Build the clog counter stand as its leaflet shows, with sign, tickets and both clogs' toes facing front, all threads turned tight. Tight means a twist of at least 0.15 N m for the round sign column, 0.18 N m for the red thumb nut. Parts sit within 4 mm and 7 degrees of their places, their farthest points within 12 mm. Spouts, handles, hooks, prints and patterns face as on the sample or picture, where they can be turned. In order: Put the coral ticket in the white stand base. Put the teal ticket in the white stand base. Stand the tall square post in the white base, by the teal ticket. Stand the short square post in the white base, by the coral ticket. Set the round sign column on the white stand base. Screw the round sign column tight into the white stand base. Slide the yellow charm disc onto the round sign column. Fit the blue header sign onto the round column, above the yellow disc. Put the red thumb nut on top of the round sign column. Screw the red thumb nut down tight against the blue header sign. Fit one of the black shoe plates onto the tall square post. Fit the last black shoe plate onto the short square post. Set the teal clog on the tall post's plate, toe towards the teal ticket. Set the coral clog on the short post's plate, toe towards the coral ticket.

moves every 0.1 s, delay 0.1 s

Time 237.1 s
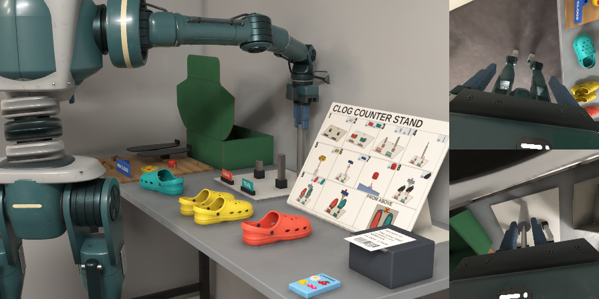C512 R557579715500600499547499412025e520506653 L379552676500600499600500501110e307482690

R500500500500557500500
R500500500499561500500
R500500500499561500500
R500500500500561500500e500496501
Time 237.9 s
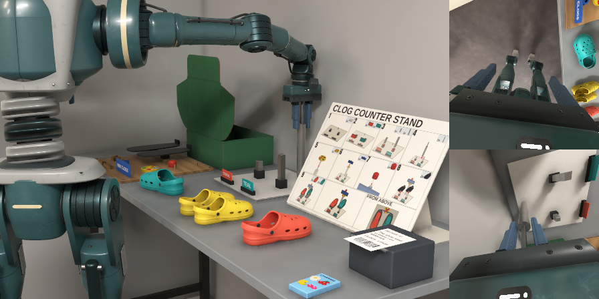C512 R557579715500600499412499453032e520506654 L379552676500600499600500501110e307483690

R500500500501444500500
R500500500501440500500
R500500500500439500500
R500500500500439500500
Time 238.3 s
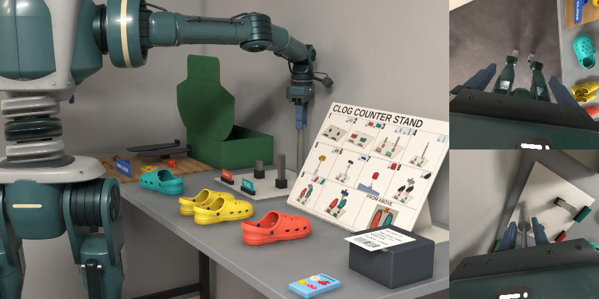C512 R557579716500600499471499404032e520506654 L379552676500600499600500501110e307482690

R500500500500439500500
R500500500500447500491
R500500500500489500500
R500500500500534500500e500496500
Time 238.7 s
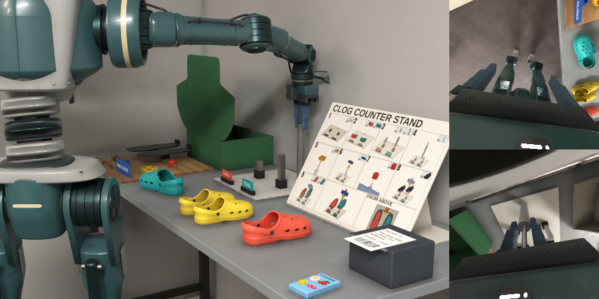C512 R557579715500600499546499411025e520507654 L379552676500600499600500501110e307482690

R500500500500557500500
R500500500500561500500
R500500500500561500500
R500500500499560500500
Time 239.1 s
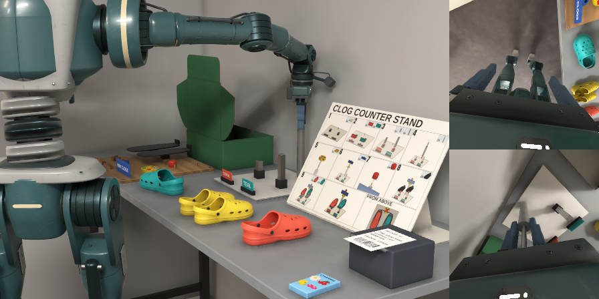C512 R557579715500600499469499405025e520506654 L379552676500600499600500501110e307483690

R500500500499561500500
R500500500500555500507
R500500500500527500500
R500500500500498500500
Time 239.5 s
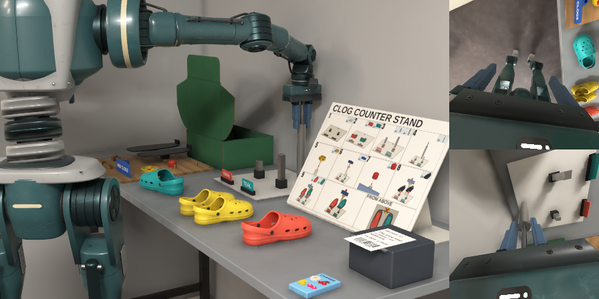C512 R557579716500600499410500457031e520506654 L379552676500600499600500501110e307483690

R500500500500483500500
R500500500500480500500
R500500500500479500500
R500501500500477500500
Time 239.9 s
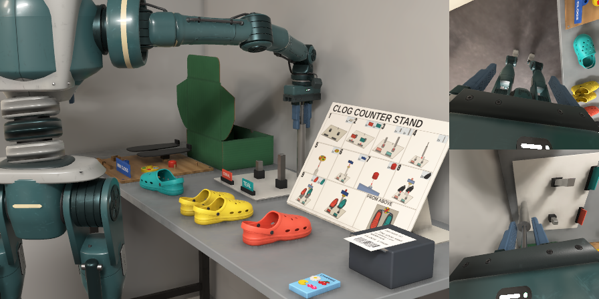C512 R557579716500600499422499438032e520506654 L379552676500600499600500501110e307483690

R500500500500464500500e500498502
R500500500500448500500
R500500500501441500500
R500500500500440500500
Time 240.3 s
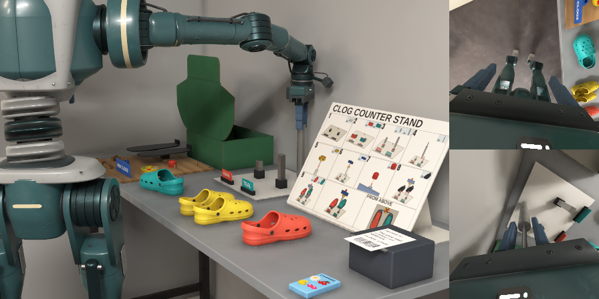C512 R557579716500600499472499404032e520506654 L379552676500600499600500501110e307483690

R500500500500439500500
R500500500500447500490
R500500500500489500500
R500500500500534500500
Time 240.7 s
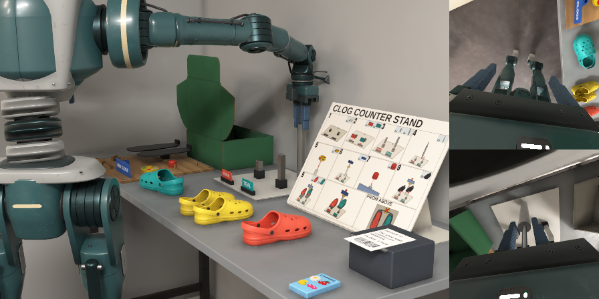C512 R557579716500600499546499411032e520506654 L379552676500600499600500501110e307483690

R500500500500556500500e500496500
R500500500500560500500
R500500500500561500500
R500500500500561500500
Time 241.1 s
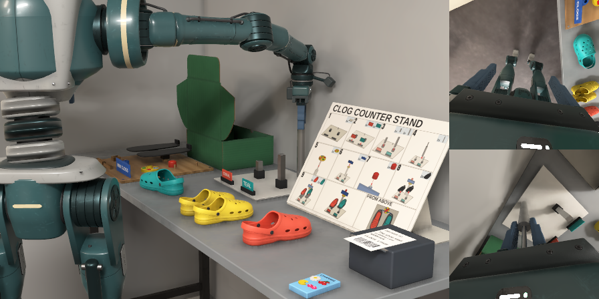C512 R557579715500600499469499405025e520506654 L379552676500600499600500501110e307483690

R500500500500560500500
R500500500499552500507
R500500500500511500500
R500500500500466500500
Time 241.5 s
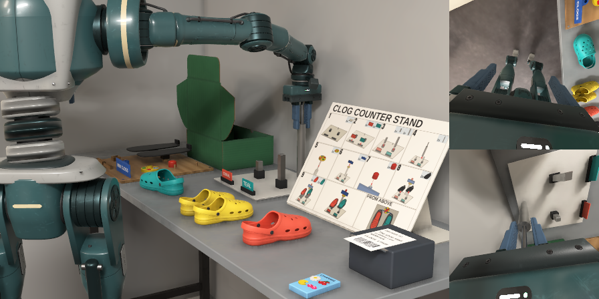C512 R557579716500600499412499453032e520506654 L379552676500600499600500501110e307483690

R500501500500444500500
R500500500500440501500
R500500500500439501500e499498502
R500500500501439500500
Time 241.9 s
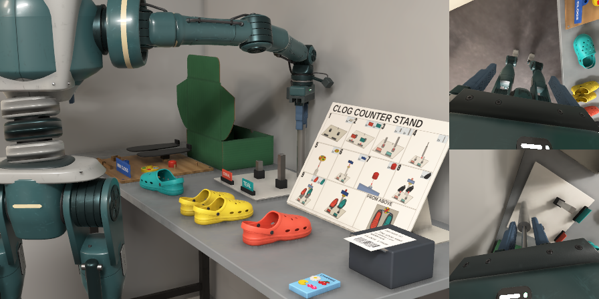C512 R557579715499600499471499404032e520506654 L379552676500600499600500501110e307483690

R500500501501439500500
R500500500500444500500
R500500500500464500500
hold
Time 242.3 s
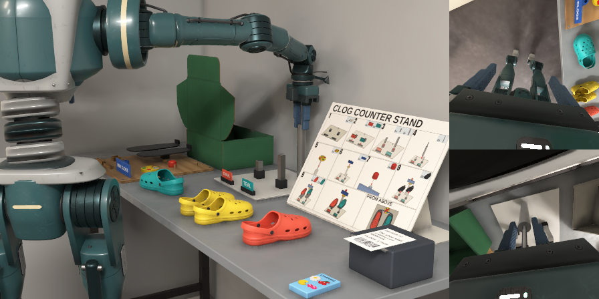C512 R557579716500600499552499414032e520506654 L379552676500600499600500501110e307483690

R500500500500498500500
hold
R500500500500504500490
R500500499500520500500
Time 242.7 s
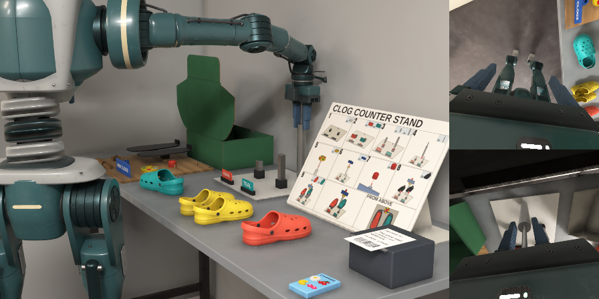C512 R557579716500600499556499417031e520506654 L379552676500600499600500501110e307483690

R500500499500538500500
R500500499500547500500
R500500499500548500500
R500500500499548500500
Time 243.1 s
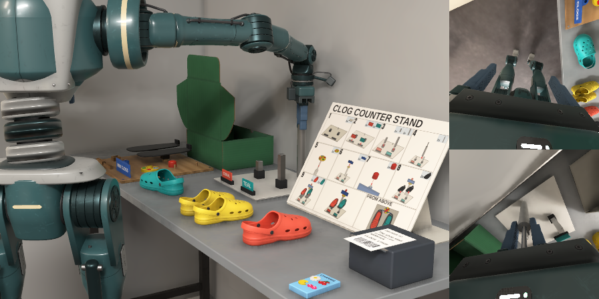C512 R557579715500600499504499400025e520506653 L379552676500600499600500501110e307483690

R500500500499549500500e498497501
R500500500500549500500
R500500500500549500500
R500500500499549500500
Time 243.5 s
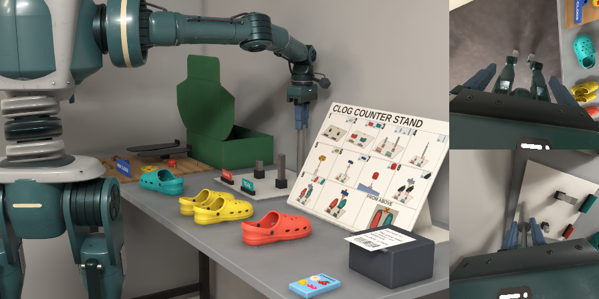C512 R557579715500600499437499422025e520506654 L379552676500600499600500501110e307482690

R500500500499541500507
R500500500500503500500
R500500500500463500500
R500500500500443500500
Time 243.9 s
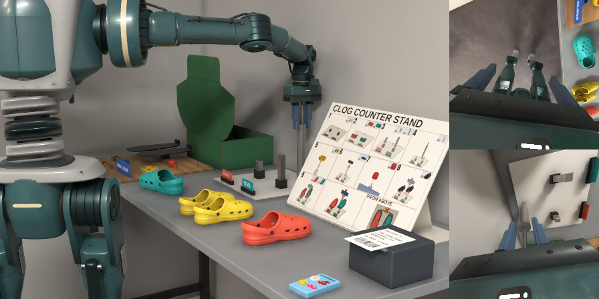C512 R557580715500600499419499442032e520506654 L379552676500600499600500501110e307482690

R500500500501440500500
R500500500501440500500e501498499
R500500499500439500500
R500500500500439500500
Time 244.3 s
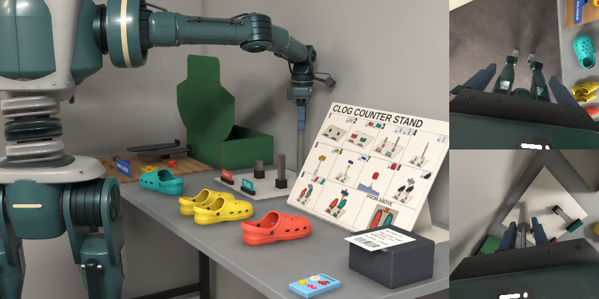C512 R557580715500600499493499400032e520506653 L379552676500600499600500501110e307482690

R500500500500448500490
R500500500500489500500
R500500500500534500500
R500500500499556500500
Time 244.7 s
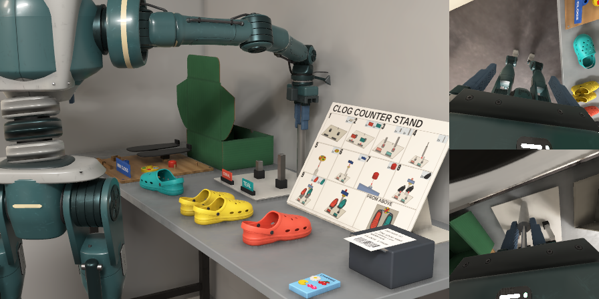C512 R557580715500600499534499406025e520506653 L379552676500600499600500501110e307482690

R500500500499560500500
R500500500500561500500e501497502
R500500499500561500500
R500500500499561500500
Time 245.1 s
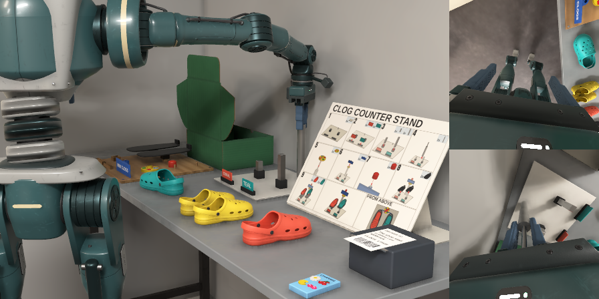C512 R557580715500600499448499415025e520506654 L379552676500600499600500501110e307483690

R500500500499552500507
R500500499500511500500
R500500500500466500500
R500500500500444500500
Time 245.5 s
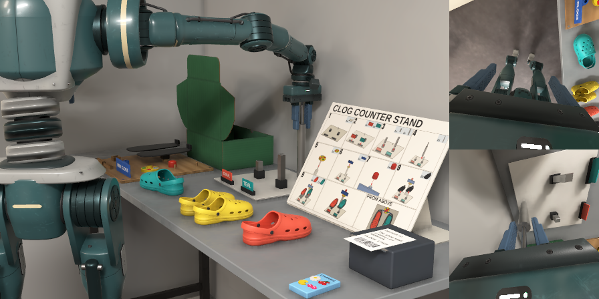C512 R557580715500600499419499442032e520506653 L379552676500600499600500501110e307483690

R500501500500440500500
R500501500500439500500
R500500500500439500500e500498502
R500499500501439501500
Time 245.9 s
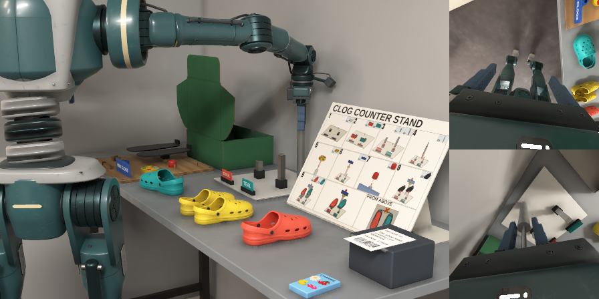C512 R557580715500600499494499400032e520507653 L379552676500600499600500501110e307483690

R500499500501448501490
R500501499500490500500
R500501500499534500500
R501500500499556500500
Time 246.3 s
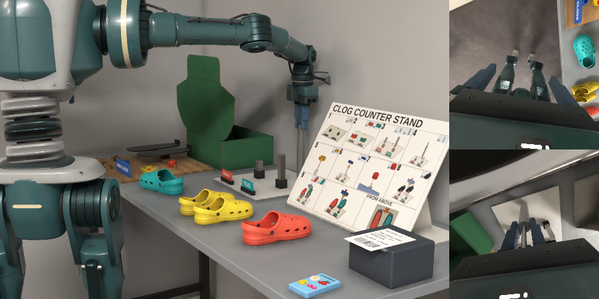C512 R557580715499600499533500406025e520506653 L379552676500600499600500501110e307483690

R501500500499561500500
R501500499499561500500
R500500499499561499500
R500500499499561499500e501496501
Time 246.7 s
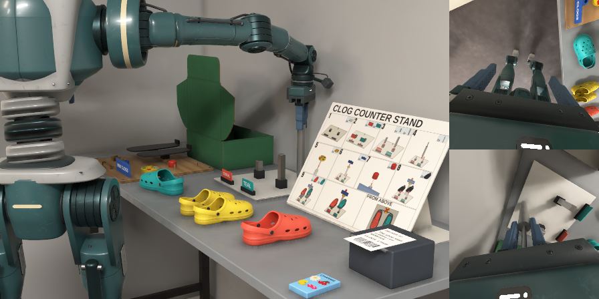C512 R557580715499600499448499415025e520506654 L379552676500600499600500501110e307483690

R500500499499552500507
R500500499500511500500
R500500500500466500500
R500500501500444500500
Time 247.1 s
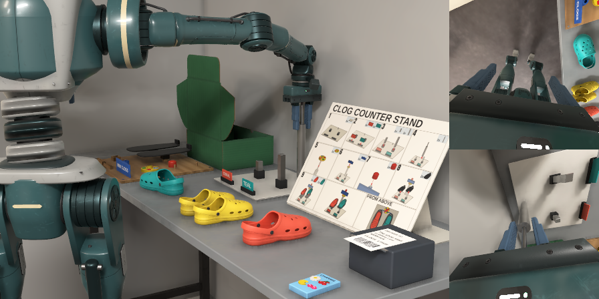C512 R557580715500600499418500442032e520505653 L379552676500600499600500501110e307483690

R500500501500439500500
R500500500500439500500
R500500500500439500500
R500500500500440500500
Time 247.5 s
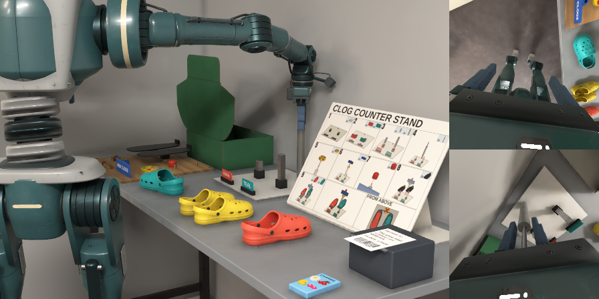C512 R557580715500600499493499400032e520506654 L379552676500600499600500501110e307483690

R500500500500448500490
R500501499500489500500e501497502
R500500500500533500500
R500500500500556500500
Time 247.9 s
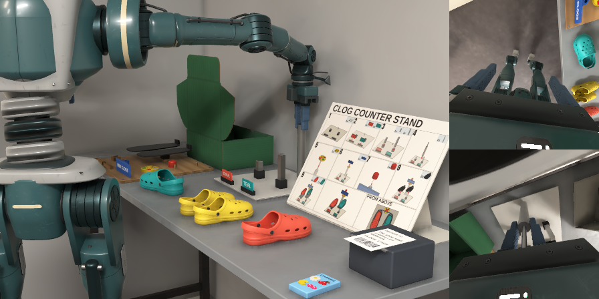C512 R557580715500600499533499406025e520506654 L379552676500600499600500501110e307483690

R500500500500561500500
R500500500500561500500
R500500500499561500500
R500500500499561500500
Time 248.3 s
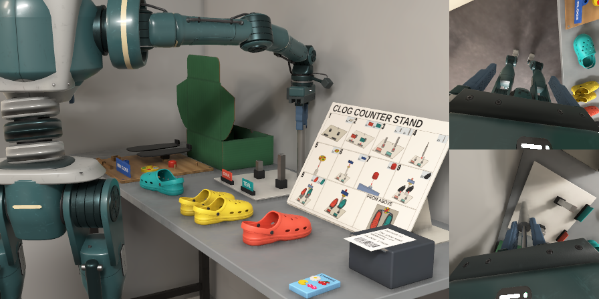C512 R557580715500600499448499415025e520506654 L379552676500600499600500501110e307483690

R500500500500552500507
R500500500500511500500
R500500500500466500500
R500500500500444500500
